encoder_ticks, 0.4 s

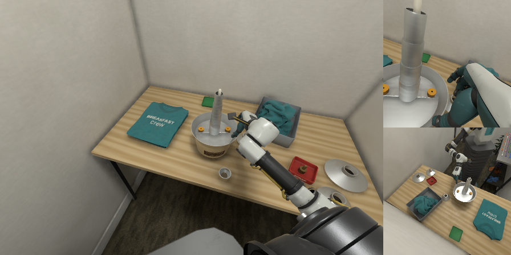R joints -9 42 119 4 -64 74, 460 -415 227, 41 10 -91, 69 -69 23, 51, tips 15 1 124, 15 91 125, 6 44 74, -10 40 66, -22 39 60. Torso joints 447. Base. Head -23 46. Camera 65 -37 751, 64 -27 -72, -39 -92 0
1948,2526,3404,2092,1323,2895,51,15,1,124,15,91,125,6,44,74,-10,40,66,-22,39,60,447,0,0,2048,1788,2569

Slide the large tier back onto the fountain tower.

1940,2538,3402,2097,1332,2907,51,15,2,124,15,92,125,6,44,74,-10,40,66,-21,39,60,447,-7,-10,2036,1789,2569
